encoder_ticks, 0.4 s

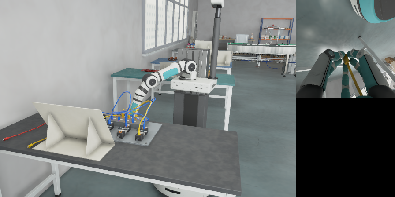R joints 40 99 58 38 49 -150, 484 -206 507, 7 55 -83, 20 81 56, 22, tips 0 -18 147, 18 -6 147, 11 15 147, -12 16 146, -18 -6 147. Torso joints 704. Base. Camera 2039 598 1499, -86 -42 -29, -44 90 1
2508,3178,2712,2481,2609,343,22,0,-18,147,18,-6,147,11,15,147,-12,16,146,-18,-6,147,704,0,0,2048

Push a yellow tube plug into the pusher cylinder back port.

2508,3178,2711,2481,2609,343,0,0,-13,147,9,-3,147,9,11,146,-8,10,147,-10,-3,147,704,0,0,2048
